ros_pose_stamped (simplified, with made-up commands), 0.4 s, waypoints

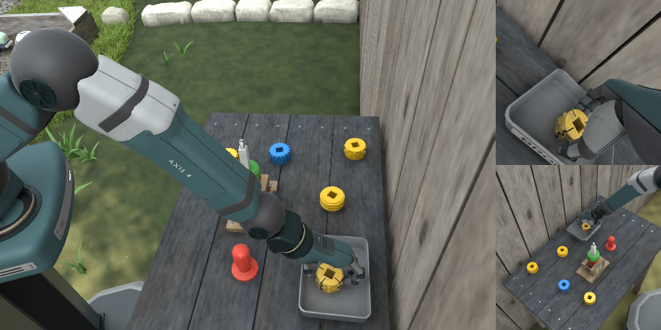R 636 -205 809, 0 0 -100, 93 -36 0, 55, tips 15 11 124, 21 81 125, 4 81 125. Camera 481 -560 1533, 7 69 -72, 97 -22 -12
pose: {position: {x: 0.6355, y: -0.2052, z: 0.8092}, orientation: {x: 0.824, y: 0.566, z: 0.000, w: 0.000}}
gripper: {position: 0.0551}
thumb: {thumb_x: 0.0149, thumb_y: 0.0110, thumb_z: 0.1243}
index: {index_x: 0.0211, index_y: 0.0809, index_z: 0.1252}
middle: {middle_x: 0.0036, middle_y: 0.0813, middle_z: 0.1254}

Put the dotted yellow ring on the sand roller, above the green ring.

pose: {position: {x: 0.6355, y: -0.2052, z: 0.8215}, orientation: {x: 0.824, y: 0.566, z: -0.001, w: -0.001}}
gripper: {position: 0.0580}
thumb: {thumb_x: 0.0150, thumb_y: 0.0103, thumb_z: 0.1243}
index: {index_x: 0.0211, index_y: 0.0827, index_z: 0.1252}
middle: {middle_x: 0.0037, middle_y: 0.0831, middle_z: 0.1255}
